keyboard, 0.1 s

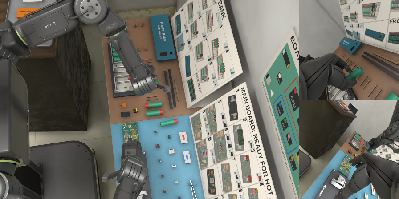R -58 1205 310, 0 100 0, -7 0 100, 81, tips 13 -10 103, 18 89 104, 3 90 105, -11 90 102, -24 88 86. L 14 1223 611, 0 100 0, -7 0 -100, 6, tips 13 -25 104, 15 -50 106, 5 -37 53, -8 -34 48, -18 -34 43. Base. Camera 2140, 1 92 40, 100 -1 0

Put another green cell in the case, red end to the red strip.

L> a5 f1 w5 e8 x6
